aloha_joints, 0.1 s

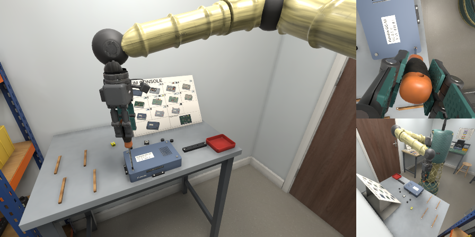R joints 111 38 66 104 104 77 -158, 736 -131 217, -1 -2 -100, -62 78 -1, 31. Torso joints 665. Base. Camera 329 110 472, 57 -70 -44, -77 -63 1
[1.942, 0.664, 1.150, 1.809, 1.818, 1.352, -2.763, 0.28, 0.665, 0.000, 0.000, 0.000]

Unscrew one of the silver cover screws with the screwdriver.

[1.953, 0.665, 1.146, 1.804, 1.834, 1.353, -2.459, 0.19, 0.665, 0.000, 0.000, 0.000]
